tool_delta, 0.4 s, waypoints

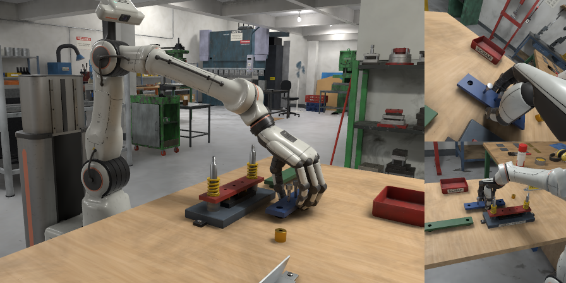R 220 316 912, 6 100 6, 86 -2 -51, 46, tips 22 31 177, 30 99 178, 6 97 178, -17 95 173, -39 94 155. Base. Camera 1202, 0 19 98, 100 -1 0

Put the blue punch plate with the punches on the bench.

R500500501500500500516t500492500i500510500m500510500r500513500l500516500 B500500500
